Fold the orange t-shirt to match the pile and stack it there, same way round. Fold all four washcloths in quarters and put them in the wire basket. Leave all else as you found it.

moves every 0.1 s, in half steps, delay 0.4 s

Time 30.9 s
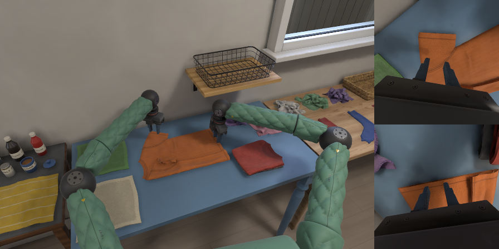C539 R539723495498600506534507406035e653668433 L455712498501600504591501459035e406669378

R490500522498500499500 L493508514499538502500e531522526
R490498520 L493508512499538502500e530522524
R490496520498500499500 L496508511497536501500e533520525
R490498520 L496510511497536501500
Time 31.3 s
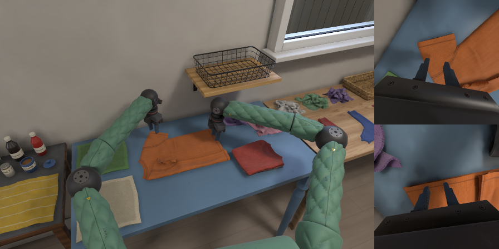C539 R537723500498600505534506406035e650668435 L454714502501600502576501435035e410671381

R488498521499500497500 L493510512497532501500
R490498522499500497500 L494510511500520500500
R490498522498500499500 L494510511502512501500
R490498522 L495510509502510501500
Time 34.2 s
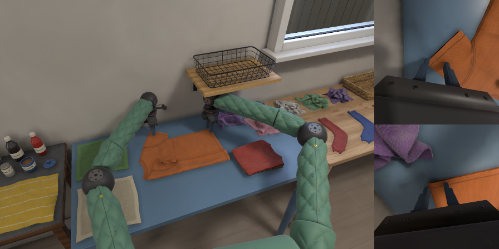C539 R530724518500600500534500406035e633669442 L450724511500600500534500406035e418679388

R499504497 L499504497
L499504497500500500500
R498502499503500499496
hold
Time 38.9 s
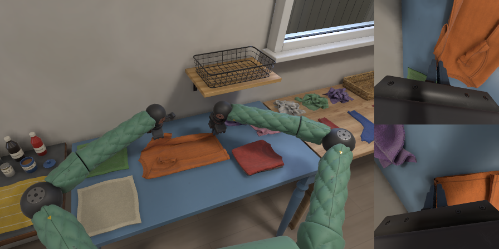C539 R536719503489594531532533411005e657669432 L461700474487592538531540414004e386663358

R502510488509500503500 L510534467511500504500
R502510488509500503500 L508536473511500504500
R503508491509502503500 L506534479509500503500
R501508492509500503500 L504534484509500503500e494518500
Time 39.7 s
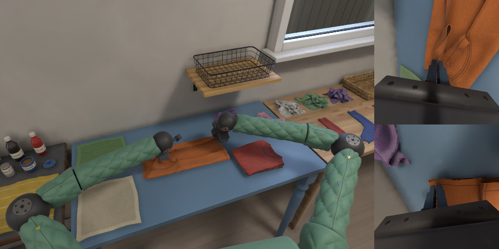C539 R538723498485588544530547417005e665673428 L466712460483584552529555421004e378667351

R501500498 L499508497504500501500
L501504498
hold
hold
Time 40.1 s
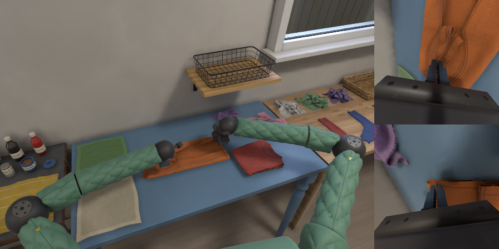C539 R538725497483586549529552420005e666674427 L466719458481580557528560425004e377669350

L499498497
hold
hold
hold
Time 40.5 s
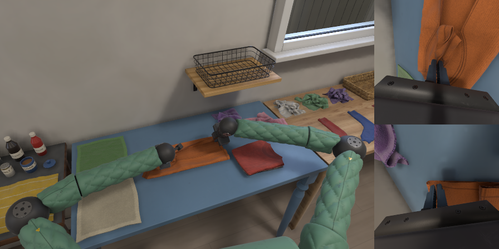C539 R538725497483585550529553420005e667675427 L466721458481579558527561426004e376670350

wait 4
R500494496503500499503 L501496496500500500504
R500492494503500499513 L502494494500500500513
R502492490500500500500 L503492491
R503490486500500500504 L503492486500500500505
R505490481 L508492479
R506490477500500500503 L510490474
R509490471e506498496 L511488470
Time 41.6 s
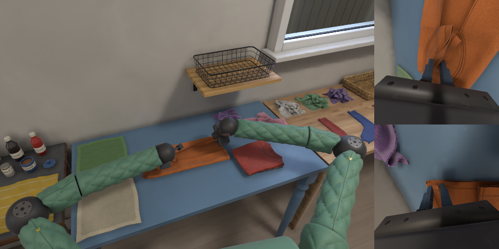C539 R538725496483585551529553421017e667675427 L467721457481579558527561426017e376670350

R510490467e507496494 L513488466500500500505
R511488466499496497500 L512486468497504501500
R511486466498492493504 L512480474493508502500e504486500
R508482467495486490500 L517470483486512503500
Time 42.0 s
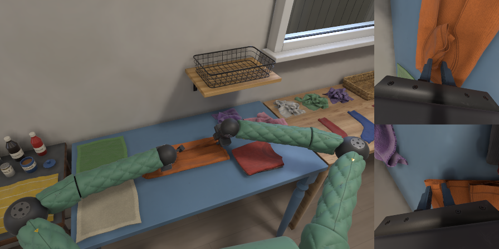C539 R540723492483585551529553421024e669675426 L469719453481579558527561426022e376669349

R508480467494482487500 L523464489481516506500
R507480469494480487500 L527468495479516505500
R506482472495480485500 L530470500482518504503
R505486474497476484500 L530480507484524503500
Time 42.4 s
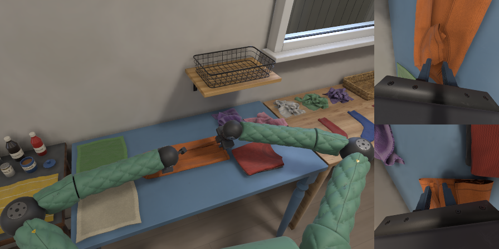C539 R542721485484586549534551421028e672674423 L471716447482581556523559423027e376667348

R505492476497472484503 L527492514485530501500
R504494478499470485500 L527498521485534499500
R503494480501468485500 L527500525488536498500
R503494480501466485500e498496499 L529500532488536498500e519520530
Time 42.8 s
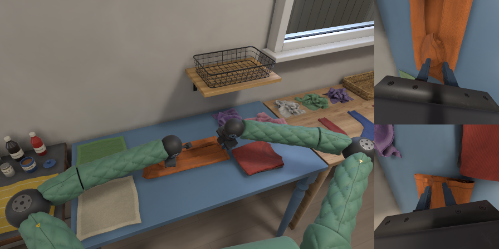C539 R544718480486589543551544426028e673672422 L478710447486588546510548413030e380661351

R503494480501468485500e498494499 L529500536488536498503
R503494482501468485500e497498501 L531500542489536496500
R503498482501468485500e497500503 L533502544489536496504
R504498484501468485503 L532502546488536498500
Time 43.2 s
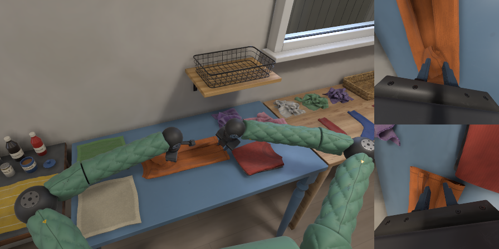C539 R545718475486591540571537440031e674671421 L484710452497592539487538408030e383663356

R504494484501468485500 L534504547488536498500
R503496486501468485500 L536504547488536498500
R500496487501468485500 L536504547489536496500
R500496487501466485500 L536504546489536496500
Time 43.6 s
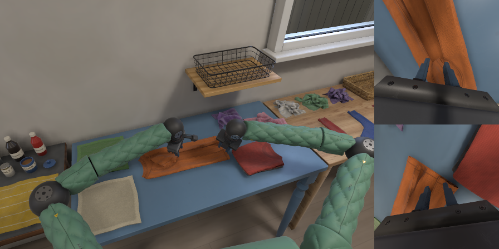C539 R545717472487592537587529459031e675670420 L491711462508595529464530412034e389667363

R500496487501468485500 L537504544488536498500e565524554
R502496488500470487500 L539504540491534501500
R502496490500472487500e492498505 L541504539497532503500
R502500490502476490500e492496504 L541508539500528506500
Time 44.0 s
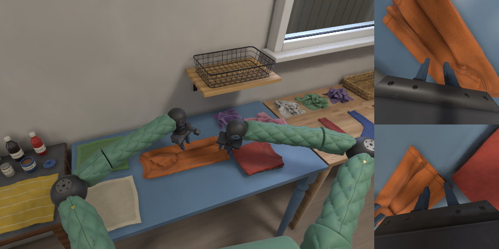C539 R546717469488593535597519482034e675670420 L499712472517597516441523422034e399672374

R500500489501478492500 L545512540502526507500
R501502492501478492500 L547514539504526508500
R502504494501478492500 L547514539504526508500e577512539
R500504494501476492500 L548514537504528508500e582508539
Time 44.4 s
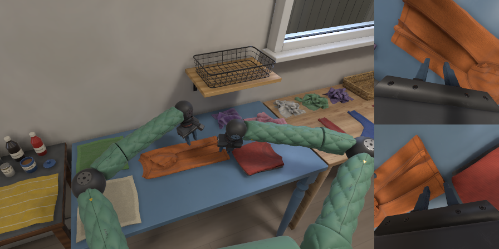C539 R546717468489594532599510504034e675670420 L507714482518598506423518438034e412675383

R500504494501478492500 L548512533503526510500
R500504496501482492500 L548508526501520509500
R499502497500488496500 L547506522501514509500
R499502497499494497500 L542504518498506510500
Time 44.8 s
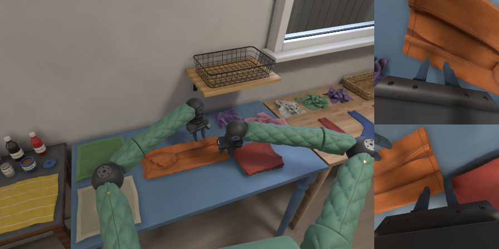C539 R547719466490594531598504521034e675669420 L518718491514599504412514455034e427677392

R499502497 L539502515498502512500
R499502497 L532500512498500510500e572500518
R499502497 L522500508498500506500e559500513
L513498505499500504500e545506510
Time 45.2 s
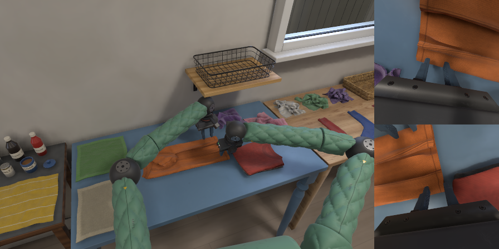C539 R547720466490595530595500532034e675670420 L527720496508600503406509467034e442677397

R499498497 L508498501
L504496500
hold
hold
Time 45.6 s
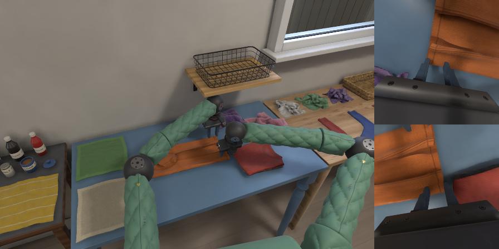C539 R547721466490595530595499533034e674670420 L534721499501600500405501468034e454675400

hold
R500500496 L499502497
R500508496 L498510495
R500516494 L496518492
R502518494 L495520492
R501512496 L496516494
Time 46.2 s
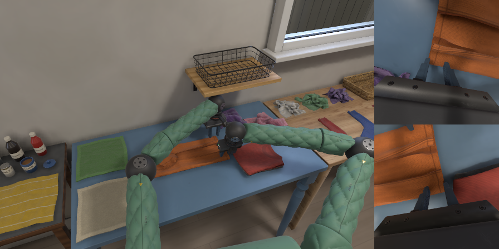C539 R547721466490595530595499533034e674670420 L535721500500600500405500468034e456675400

R499506497 L498508495
R498502499 L500504496
R498502499 L499502497
R498502499 L501502498
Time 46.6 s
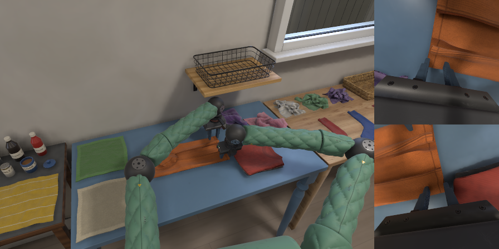C539 R547724465491595530595499533034e675672420 L535724499500600500405500468034e454677401

R498502499 L501502498
R498502499 L499502497
R496504499 L497502497
R496502499500500500494 L497504497500500500495
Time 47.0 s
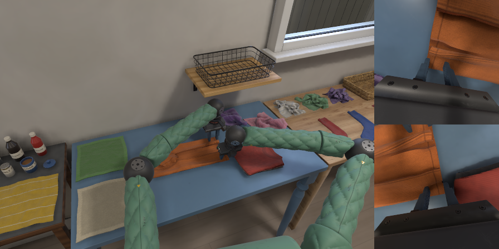C539 R547726466490595530595499532034e675673421 L535727499500600500405500468034e454678401

R494502498 L495504496
R493504497500500500490 L493502495499500502490
R493504497 L493502495
R495502496500500500491 L493504495500500500492
